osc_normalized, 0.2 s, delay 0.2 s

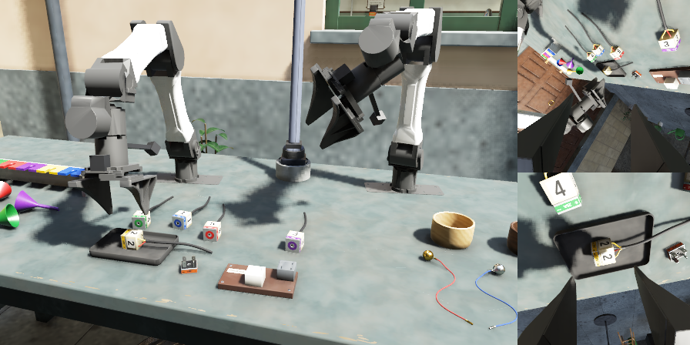R 445 -306 883, 24 6 -97, 9 99 9, 75. L 340 61 1024, 9 -80 -60, 84 38 -39, 75. Camera 1188 46 1246, -93 -11 -34, -12 99 0

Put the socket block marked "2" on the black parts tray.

[-0.012, -0.001, 0.061, 0.002, 0.008, -0.001, -1.00, 0.000, 0.000, 0.000, 0.000, 0.000, 0.000, -1.00]
